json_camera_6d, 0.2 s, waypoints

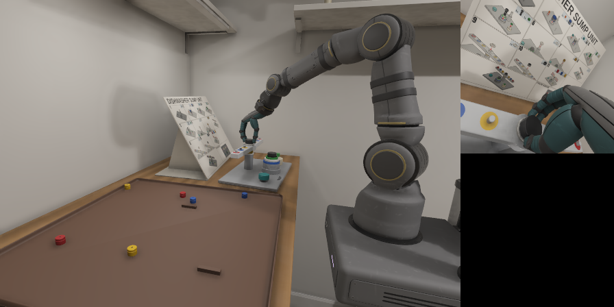R 67 -50 912, -3 97 23, -66 -19 73, 23, tips 6 20 104, 20 54 105, 6 57 105. Base. Camera 283, 3 -97 -23
{"arm": {"position": [0.067, -0.050, 0.912], "rotation": [-0.752, 0.127, -0.647, -0.658, -0.194, 0.727], "gripper": 0.023, "thumb": [0.006, 0.020, 0.104], "index": [0.020, 0.054, 0.105], "middle": [0.006, 0.057, 0.105]}, "base": [0.000, 0.000, 0.000]}

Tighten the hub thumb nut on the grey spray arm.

{"arm": {"position": [0.068, -0.051, 0.913], "rotation": [-0.806, 0.110, -0.581, -0.590, -0.205, 0.781], "gripper": 0.008, "thumb": [0.017, 0.050, 0.093], "index": [0.018, 0.041, 0.100], "middle": [0.004, 0.043, 0.099]}, "base": [0.000, 0.000, 0.000]}
